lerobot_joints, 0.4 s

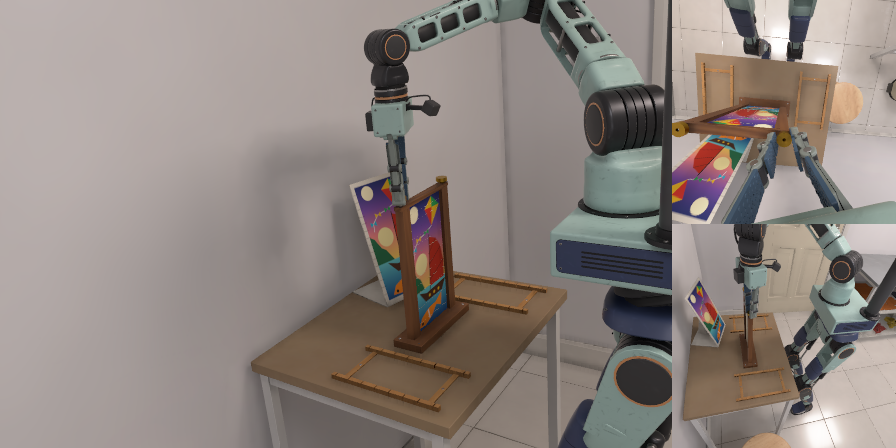R joints 50 54 93 116 -56 77 -138, 426 92 345, 0 0 -100, -35 94 0, 23. Torso joints 418. Base. Camera -257 1105 703, 61 -72 -32, -78 -61 -12
{"j1.pos": 50.3, "j2.pos": 54.4, "j3.pos": 92.8, "j4.pos": 116.0, "j5.pos": -56.3, "j6.pos": 77.2, "j7.pos": -137.9, "grip.pos": 17, "t1.pos": 417.8, "forward.pos": 0.0, "left.pos": 0.0, "turn_left.pos": 0.0}

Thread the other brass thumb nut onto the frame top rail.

{"j1.pos": 49.9, "j2.pos": 48.8, "j3.pos": 88.2, "j4.pos": 116.4, "j5.pos": -52.3, "j6.pos": 71.7, "j7.pos": -112.8, "grip.pos": 0, "t1.pos": 418.6, "forward.pos": 0.0, "left.pos": 0.0, "turn_left.pos": 0.0}
